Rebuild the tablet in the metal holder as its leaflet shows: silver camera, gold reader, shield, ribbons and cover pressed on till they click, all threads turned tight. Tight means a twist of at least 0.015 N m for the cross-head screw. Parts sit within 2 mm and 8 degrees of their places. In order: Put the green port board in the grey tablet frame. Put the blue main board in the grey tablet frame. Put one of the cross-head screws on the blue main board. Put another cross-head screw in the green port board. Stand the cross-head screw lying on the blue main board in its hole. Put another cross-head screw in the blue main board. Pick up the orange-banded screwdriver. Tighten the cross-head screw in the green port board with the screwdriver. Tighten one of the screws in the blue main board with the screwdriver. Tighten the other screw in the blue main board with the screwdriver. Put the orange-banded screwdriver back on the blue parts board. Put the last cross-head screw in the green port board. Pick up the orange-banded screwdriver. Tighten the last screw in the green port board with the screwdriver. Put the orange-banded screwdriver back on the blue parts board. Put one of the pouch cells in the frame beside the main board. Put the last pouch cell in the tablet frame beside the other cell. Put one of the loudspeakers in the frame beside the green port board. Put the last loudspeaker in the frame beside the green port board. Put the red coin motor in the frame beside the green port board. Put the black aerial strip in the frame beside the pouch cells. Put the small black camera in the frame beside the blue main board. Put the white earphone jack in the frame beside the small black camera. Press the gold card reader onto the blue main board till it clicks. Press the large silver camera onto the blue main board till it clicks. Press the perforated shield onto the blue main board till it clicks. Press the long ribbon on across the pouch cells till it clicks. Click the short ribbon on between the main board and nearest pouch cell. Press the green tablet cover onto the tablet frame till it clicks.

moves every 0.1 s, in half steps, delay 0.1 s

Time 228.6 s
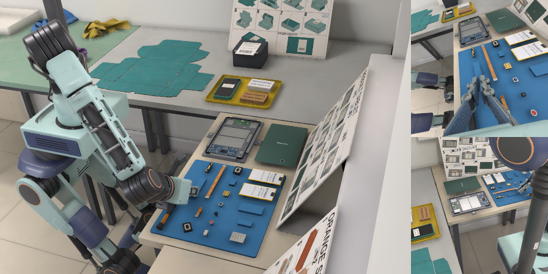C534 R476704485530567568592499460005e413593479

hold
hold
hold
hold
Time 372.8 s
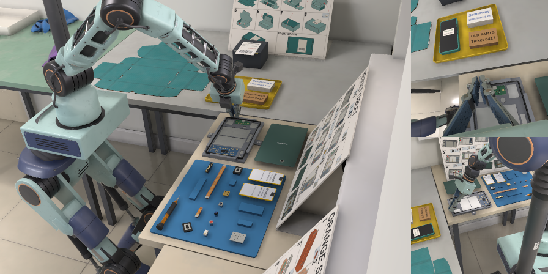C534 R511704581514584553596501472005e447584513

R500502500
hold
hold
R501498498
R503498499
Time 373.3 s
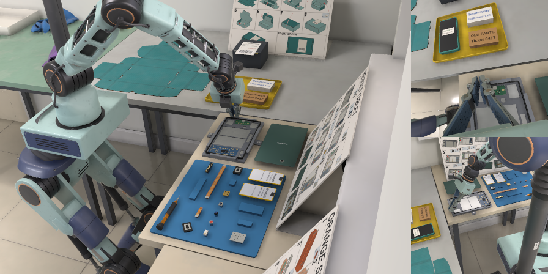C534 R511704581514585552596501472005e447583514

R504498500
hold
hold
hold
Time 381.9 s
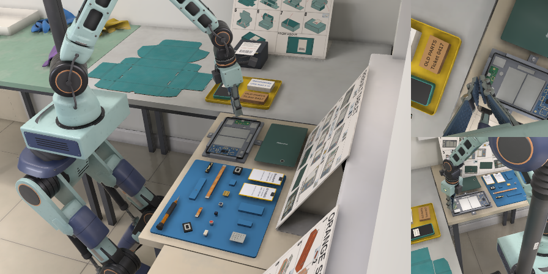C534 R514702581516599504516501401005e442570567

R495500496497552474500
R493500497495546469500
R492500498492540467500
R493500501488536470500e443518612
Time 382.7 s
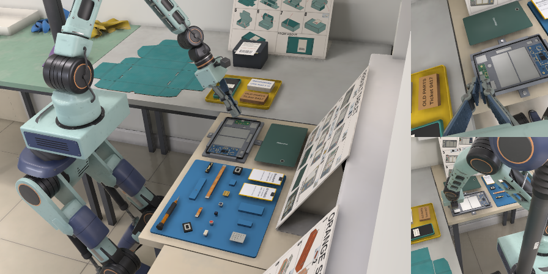C534 R511702581549583473453499412005e417581611

R500496504480548477500e444604606
R501502503485554486500
R501504503490558493500
R502502501493558497500
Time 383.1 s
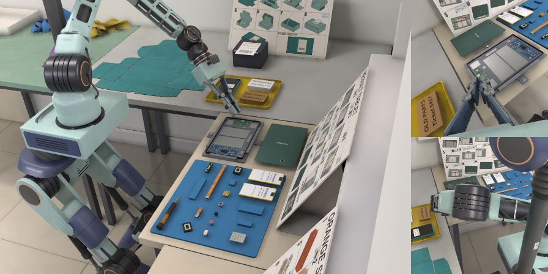C534 R511701582544572446423499436005e412599627

R502502501494558499500
R502502501494560499500
R503502499496560500500
R502504501497552501500
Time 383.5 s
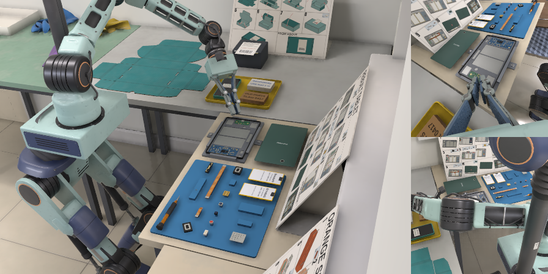C534 R511701582516568429403498477005e426613629

R502504501497542501500
R500504500497526501500
hold
hold
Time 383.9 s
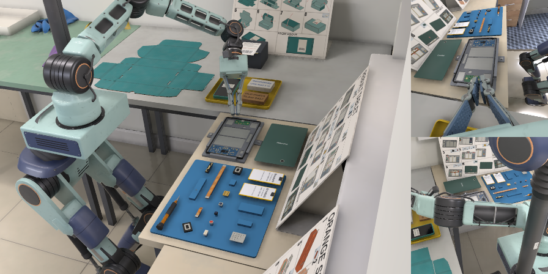C534 R512702583496567426400497503005e435619627

R500500500500500500500
hold
hold
R502502501500504500500
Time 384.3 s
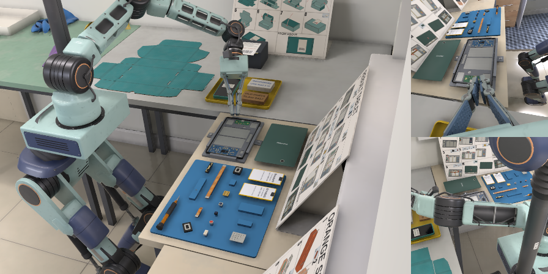C534 R512702583496567426400497503005e435619627

R501506503500506500500
R501506503500506500500
R501502503500504500500
hold
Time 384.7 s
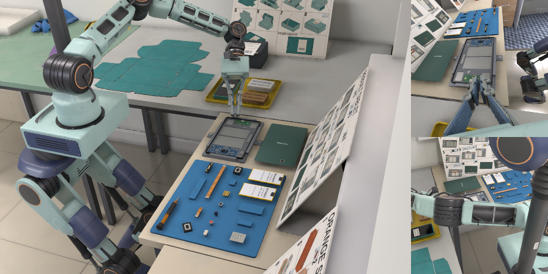C534 R512703583493567426400497507005e437621626

hold
hold
R500502500502500501500
R500504500504500500500
R500504500
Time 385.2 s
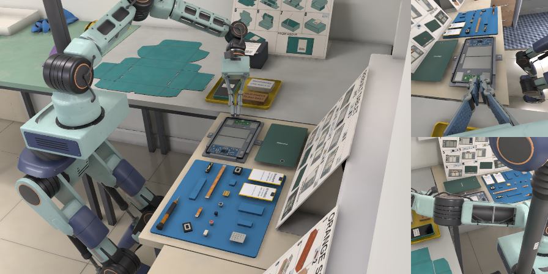C534 R512703583493567427400497507005e437621626

R500502500
R500504500
hold
hold
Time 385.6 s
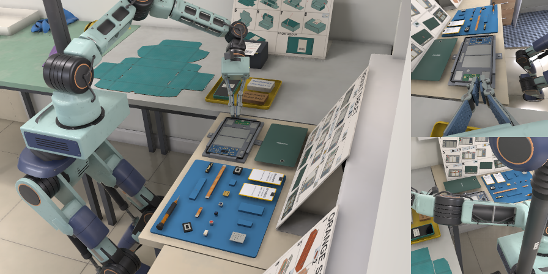C534 R512704583493568427400497507005e437621626

hold
hold
hold
R501500498499500502500
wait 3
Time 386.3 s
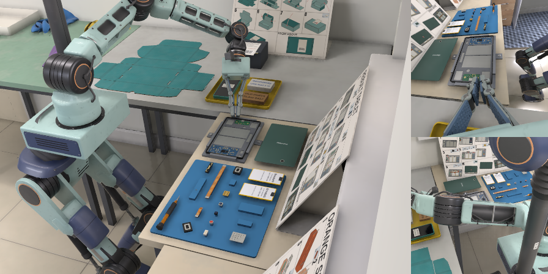C534 R512704583492568427400497507005e437621626

R500502500
hold
R500504500
R500506500
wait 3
R503508499
hold
R503508499
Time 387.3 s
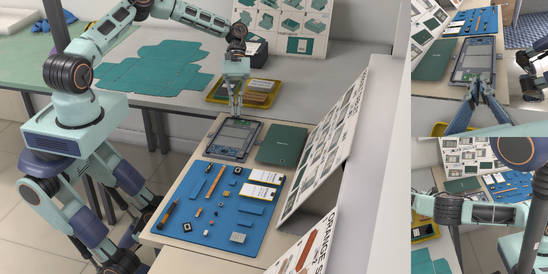C534 R512704583492568427400497507004e438621626

R503508499
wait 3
R501506498
R500504500
R500502500
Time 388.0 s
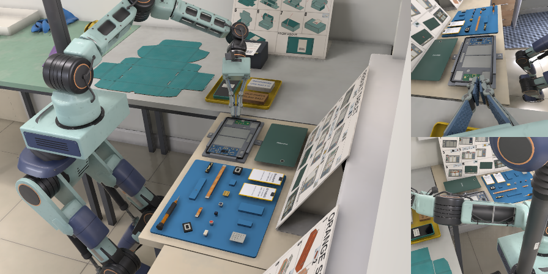C534 R512704583492568427400496507004e438621626

R500500500
R501498498
R501494498504502500500
R501490494517508497500
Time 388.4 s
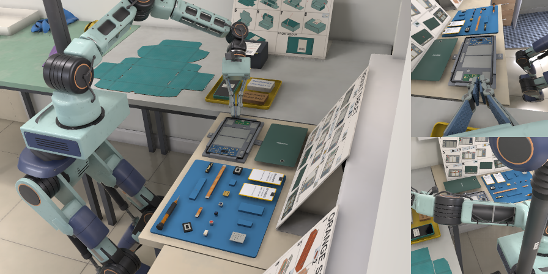C534 R512703583492569428400496508004e438620625

R499488488531514495500
R499490484542518491500
R499494479545520489500
R497498479547520490500
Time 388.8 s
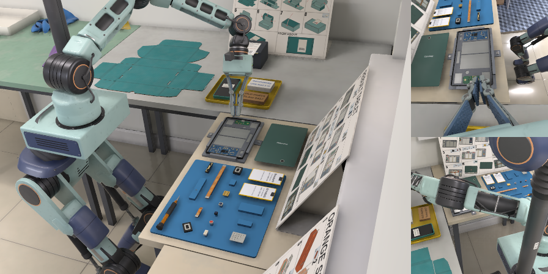C534 R512702579489587451402499520004e440604616

R499500479548520488500
R499502479546522482500
R496506480544522483500
R495510482538518485500
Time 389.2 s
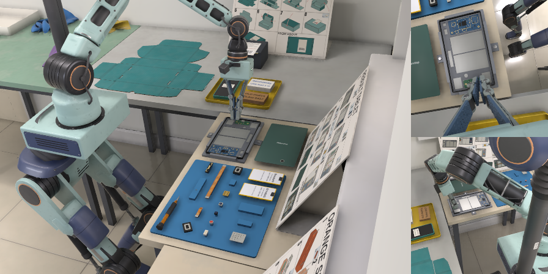C534 R512702575495599485406500535004e442588601

R497512488528512487500
R498508495514506494500
hold
hold
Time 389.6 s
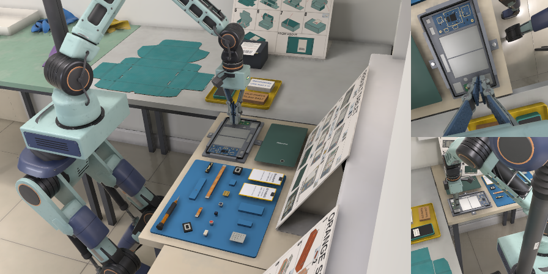C534 R511704573500600499408500540004e443582593

R500500500500500500500
hold
hold
R502500501501500498500
R501502503
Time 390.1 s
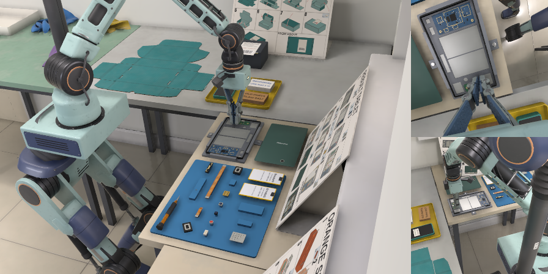C534 R512704573501600499408501540004e443582593

R499504502
R500504500
R500502500
hold
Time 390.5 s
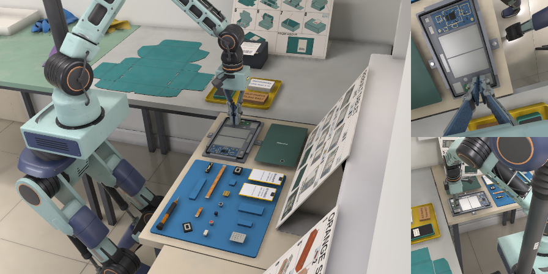C534 R511705573501600499408501540004e443582593

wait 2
R500500500501502498500
R500500500501504498500
R502502501
hold
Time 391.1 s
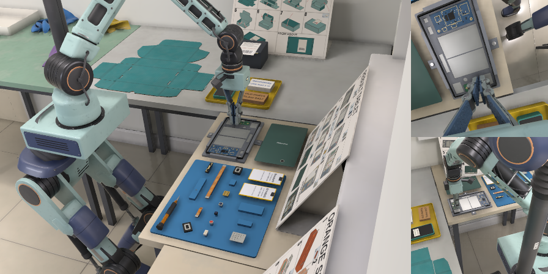C534 R511705573502600500409502542004e443582593

R500502500
R500502500
R500502500
R500502500
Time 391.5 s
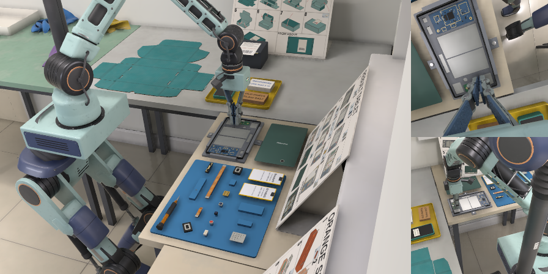C534 R512705573502600500409502542004e443583593

R500502500
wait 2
R498502499
hold
R499502497
R499502497
hold
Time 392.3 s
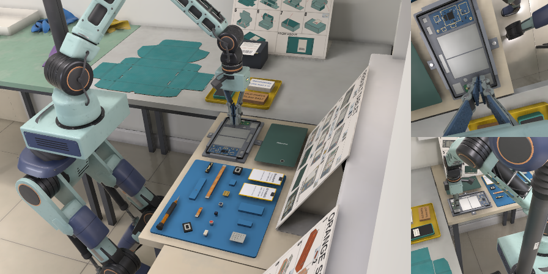C534 R511705573502600500409502542004e443582593

hold
hold
R498502499
hold
hold
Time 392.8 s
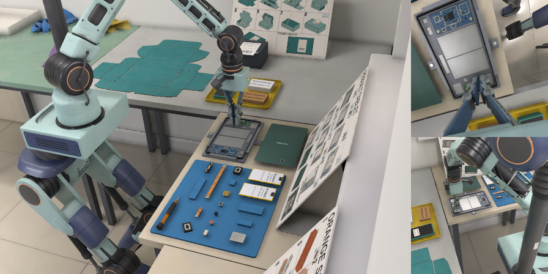C534 R511705573502600500409502542005e443582593

R498502499
hold
hold
hold
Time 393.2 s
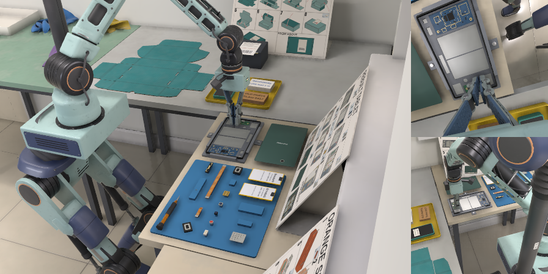C534 R511705573502600500409502542005e443582593

hold
R499502497
R497500496
hold
hold
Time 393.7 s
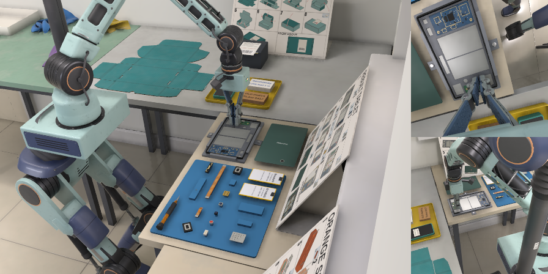C534 R511705572502600500409502542005e443582593

R503500499
hold
R503500499
hold
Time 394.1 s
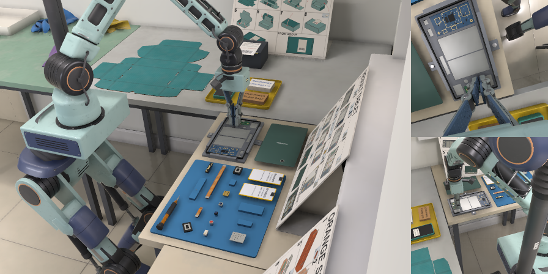C534 R511705572502600500409502542005e443582593

hold
hold
R500500500500518500500
R497498501500536500500e495508520
R496496503500540500500
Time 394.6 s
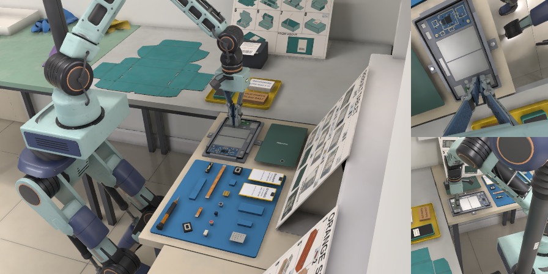C534 R511705572502600500416502554005e443583595

R496498503500540500500
R497502501500540500500
R499502502500538500500
R498502504500524500500
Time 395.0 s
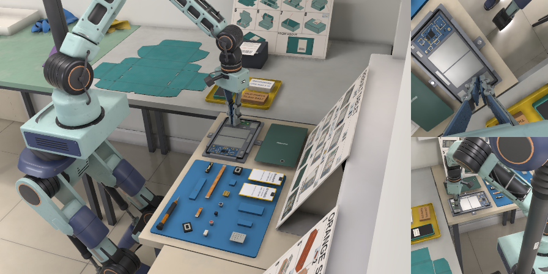C534 R511705573501600500435501576005e442585598

R499500502
hold
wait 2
R498500499
hold
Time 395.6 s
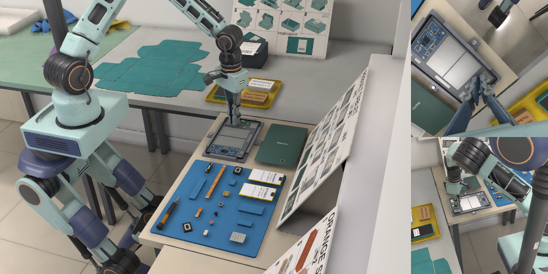C534 R510705573501600499438501579005e442585598

R498502499
hold
R500502500
R501500503
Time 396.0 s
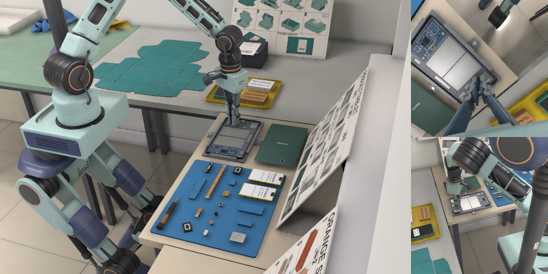C534 R510705573501600499438501578005e442585598

hold
R501500503
R502500501
R504500502
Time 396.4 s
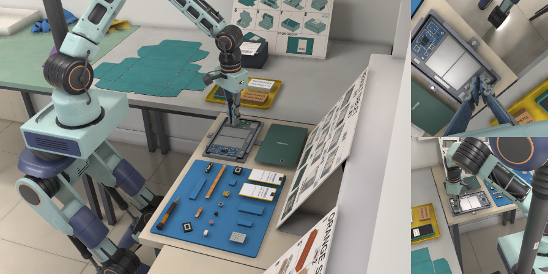C534 R510705573501600499438501579005e442585598

hold
hold
hold
hold
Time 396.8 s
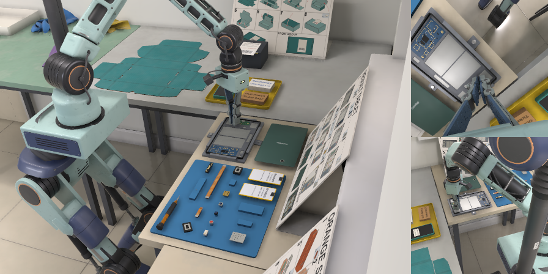C534 R511705573501600499438501578005e442585599

hold
hold
hold
R501496498
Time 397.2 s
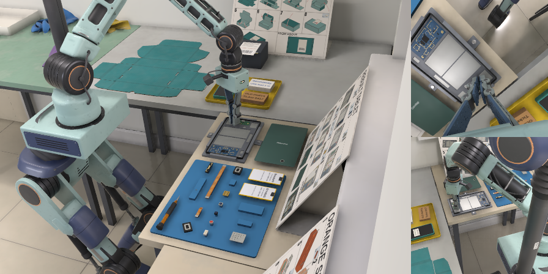C534 R511705573501600499438501578005e442585599

R501492498500498500500
R501492498496480503500
R503494499494462504500
R505496498493450505500
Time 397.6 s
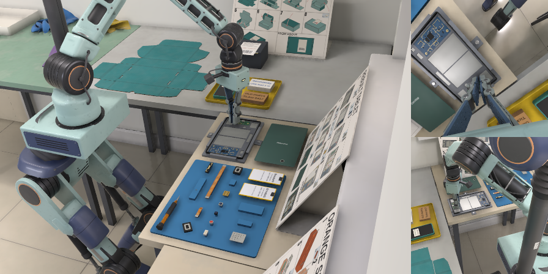C534 R511704573500600497427502568005e442585598

R505498498492446507500
R504500500492444507500
R504500500491442505500e498502504
R504500500492442503500
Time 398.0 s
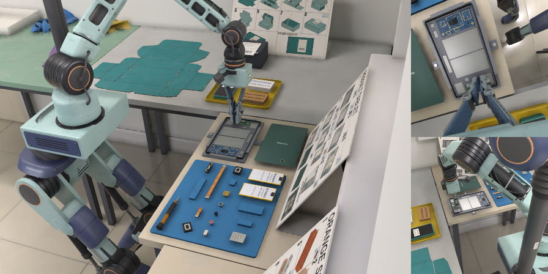C534 R512703573498599490405501532005e443585598

R505498503490444502500
R505498503490444502500
R504500502491444500500
R504500502490444497500
